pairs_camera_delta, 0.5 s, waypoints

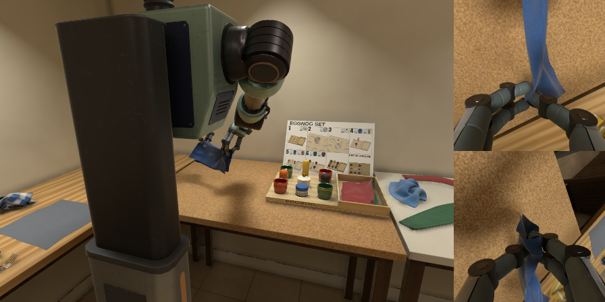R 5 7 1160, -40 91 -3, -68 -32 -65, 0, tips 0 -5 146, 12 7 148, -12 9 148. L -112 -46 1297, -4 98 22, -77 11 -63, 0, tips 0 7 144, 12 -6 145, -12 -6 145. Base. Camera 510, -2 -96 -28

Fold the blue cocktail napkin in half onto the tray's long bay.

R: position x=-10 y=-6 z=-7 rotation rx=-2.7 ry=+2.6 rz=+2.0 grip=+1 thumb thumb_x=+0 thumb_y=+10 thumb_z=-5 index index_x=+0 index_y=-8 index_z=-4 middle middle_x=+0 middle_y=-11 middle_z=-4 | L: position x=-2 y=-8 z=-2 rotation rx=-0.1 ry=+3.1 rz=+1.2 thumb thumb_x=+0 thumb_y=-4 thumb_z=-1 index index_x=+0 index_y=+4 index_z=-1 middle middle_x=+0 middle_y=+3 middle_z=-2
